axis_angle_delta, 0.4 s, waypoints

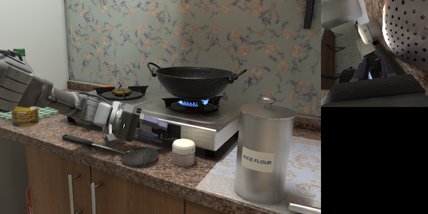R 716 128 901, 51 -81 -29, 2 34 -94, 36. Camera 16 -292 1201, 83 50 -26, 52 -85 2

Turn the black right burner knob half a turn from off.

position: 0.0 -0.2 -0.1; rotation: -0.67 0.74 0.01 0.9; gripper: 5.2
